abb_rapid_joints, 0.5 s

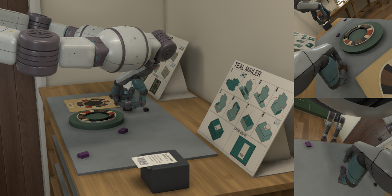R joints 87 23 -81 58 111 -103 -114, 732 -104 1013, 1 0 -100, -88 48 -1, 14, tips 24 34 133, 26 82 135, 9 54 93. L joints 80 42 -84 67 116 -64 -78, 754 243 906, 0 0 -100, 0 100 0, 7, tips 24 -37 133, 27 -74 135, 9 -54 91. Torso joints 554. Base. Camera 610 -1756 1506, 11 96 -27, 99 -12 -2
T_ROB_R: MoveAbsJ [87.0,22.6,-80.9,58.0,110.8,-102.8,-113.8], vmax, fine, tool0;
T_ROB_R: g_MoveTo 13.8;
T_ROB_R: Set_thumb [23.6,33.9,133.2];
T_ROB_R: Set_index [25.7,82.0,135.0];
T_ROB_R: Set_middle [8.9,54.2,92.8];
T_ROB_L: MoveAbsJ [79.5,42.2,-83.9,66.7,116.0,-64.4,-77.8], vmax, fine, tool0;
T_ROB_L: g_MoveTo 7.0;
T_ROB_L: Set_thumb [24.3,-36.9,132.8];
T_ROB_L: Set_index [26.7,-74.4,134.8];
T_ROB_L: Set_middle [8.8,-54.2,91.3];
Set_torso [554.0];
Set_base [0.0,0.0,0.0];

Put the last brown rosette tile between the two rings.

T_ROB_R: MoveAbsJ [87.1,22.6,-80.9,58.2,110.8,-102.8,-113.7], vmax, fine, tool0;
T_ROB_R: g_MoveTo 14.2;
T_ROB_R: Set_thumb [23.6,33.8,133.2];
T_ROB_R: Set_index [25.5,81.8,135.4];
T_ROB_R: Set_middle [8.9,54.4,92.3];
T_ROB_L: MoveAbsJ [81.8,43.6,-85.2,69.9,115.8,-63.6,-74.4], vmax, fine, tool0;
T_ROB_L: g_MoveTo 0.0;
T_ROB_L: Set_thumb [24.3,-40.9,132.0];
T_ROB_L: Set_index [26.7,-71.3,134.0];
T_ROB_L: Set_middle [8.9,-53.6,83.7];
